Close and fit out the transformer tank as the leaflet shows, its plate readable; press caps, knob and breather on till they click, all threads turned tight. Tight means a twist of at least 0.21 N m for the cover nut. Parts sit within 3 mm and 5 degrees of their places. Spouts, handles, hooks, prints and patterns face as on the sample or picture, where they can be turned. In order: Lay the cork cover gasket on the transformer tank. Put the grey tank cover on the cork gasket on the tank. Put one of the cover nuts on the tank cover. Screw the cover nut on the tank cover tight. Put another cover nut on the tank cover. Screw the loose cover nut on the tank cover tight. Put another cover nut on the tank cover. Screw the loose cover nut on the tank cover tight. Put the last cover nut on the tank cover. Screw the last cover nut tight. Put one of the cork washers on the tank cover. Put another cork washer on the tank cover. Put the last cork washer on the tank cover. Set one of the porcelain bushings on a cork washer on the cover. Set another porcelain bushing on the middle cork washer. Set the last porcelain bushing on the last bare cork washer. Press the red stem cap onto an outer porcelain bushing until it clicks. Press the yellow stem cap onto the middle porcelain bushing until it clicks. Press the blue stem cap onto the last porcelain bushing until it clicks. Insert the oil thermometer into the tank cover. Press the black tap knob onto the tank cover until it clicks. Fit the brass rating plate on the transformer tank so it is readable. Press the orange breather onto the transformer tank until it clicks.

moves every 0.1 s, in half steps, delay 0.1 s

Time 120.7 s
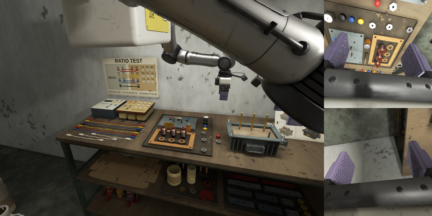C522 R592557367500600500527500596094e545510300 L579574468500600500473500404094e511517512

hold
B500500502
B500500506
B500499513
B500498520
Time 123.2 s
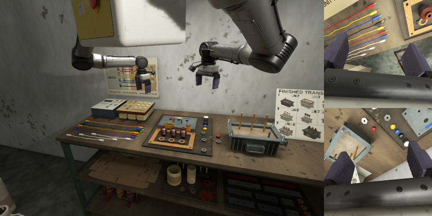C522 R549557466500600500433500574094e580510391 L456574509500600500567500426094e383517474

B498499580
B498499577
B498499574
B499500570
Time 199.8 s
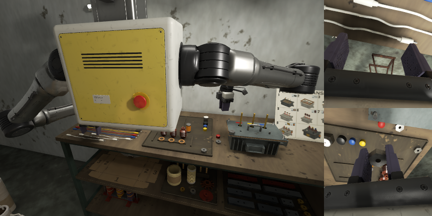C522 R589593469499600500513500401027e621534395 L382629474500600500598500478094e342572403

R597476477500466500500e515474454
R598480479500466500500e512476457
R598484479500468500500
R598486479501468499500
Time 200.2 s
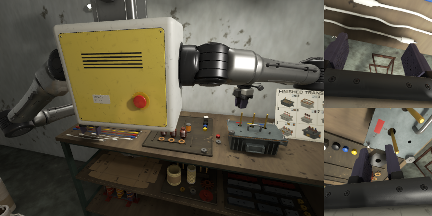C522 R610589465499600500536500407027e623529385 L382629474500600500598500478094e342572403

R600486477501466499500
R600486477500466500500
R600490477500468500500
R600500477499468499500
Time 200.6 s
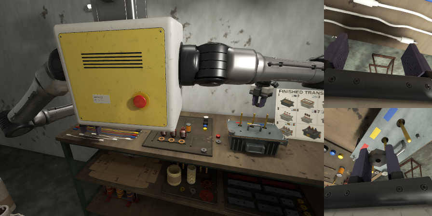C522 R635586459499600500561500420027e624527380 L382629474500600500598500478094e342572403

R593522479499466499500
R579544482501466499500
R552562488501472499500
R527572495501480499500
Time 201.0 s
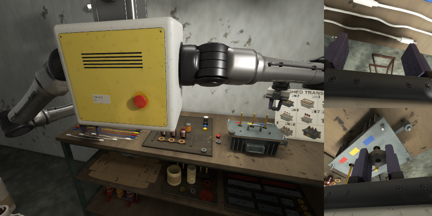C522 R649594456499600500575500434027e624529381 L382629474500600500598500478094e342572403

R508562500500488500500
R500544500
R499522501
hold
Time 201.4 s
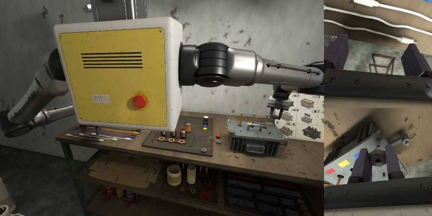C522 R650604456499600500579500438027e623533383 L382629474500600500598500478094e342572403

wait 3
R500500500
R500504500
R500510500
R500512500e500498506
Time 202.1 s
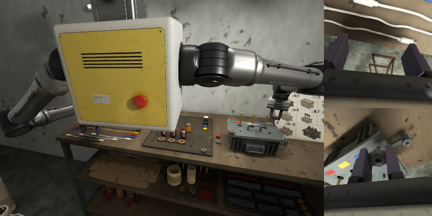C522 R650605456499600500579500438027e623533383 L382629474500600500598500478094e342572403

R501510501499500499500
R503508500
R500512500
R500512500
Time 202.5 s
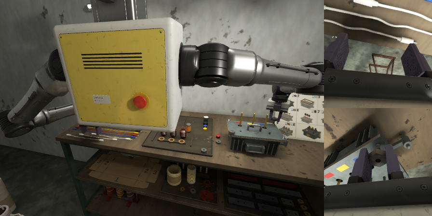C522 R650607456500600499579499438027e623533385 L382629474500600500598500478094e342572404

R500510500
R500510500
R500510500
R500510500
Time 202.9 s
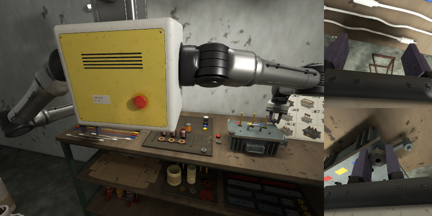C522 R650610456500600499579499438027e622534385 L382629474500600500598500478094e342572403

R500510500
R500510500
R500510500
R500508500
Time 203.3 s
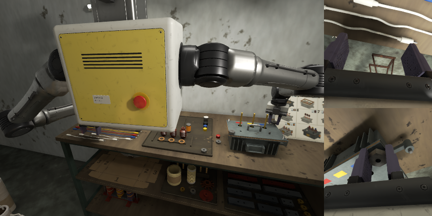C522 R650612456500600499579500438027e622535386 L382629474500600500598500478094e342572404

R500500500
hold
hold
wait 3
R500500500500548500500
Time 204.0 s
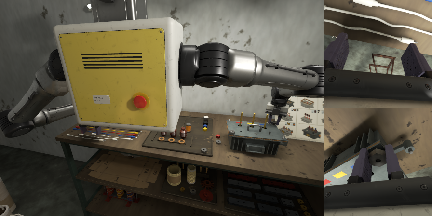C522 R650612456500600499576500435027e622535386 L382629474500600500598500478094e342572404

R500500500500596500500
R500500500500614500500
R500500500500614500500
R499500501500616500500
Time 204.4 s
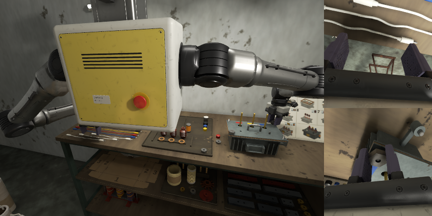C522 R650612456499600500502500400027e622536385 L382629474500600500598500478094e342572404

R500500503500616500500e500496503
R500500503500616500500
R500500503500616500500
R500498503500614500500
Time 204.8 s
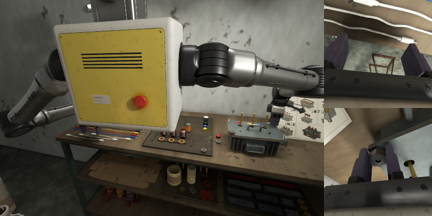C522 R650612456499600500433500426027e622536385 L382629474500600500598500478094e342572404

R500498503500616500500
R502498504500616500500
R502498504500616500500e500496503
R502498504500616500500
